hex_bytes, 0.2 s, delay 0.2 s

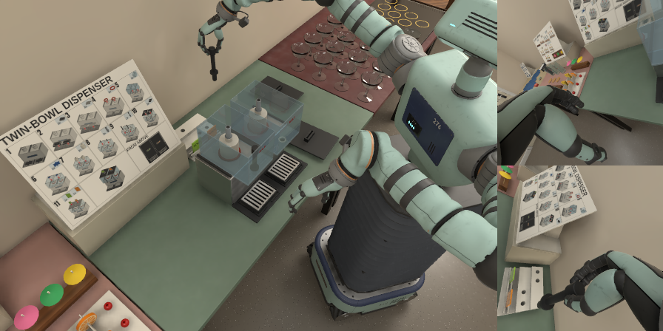R -112 645 978, 0 100 0, -99 0 -12, 15, tips 13 24 104, 20 52 105, 6 52 105. L 147 704 444, 0 100 0, 96 0 28, 65, tips 13 0 105, 20 -78 106, 6 -78 105. Base. Camera 1807, 1 78 62, 100 -1 0

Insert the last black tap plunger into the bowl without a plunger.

800800800800800800FED8008008008008008008008008008008008008008008003128008008008008008008008008006DE7AF696
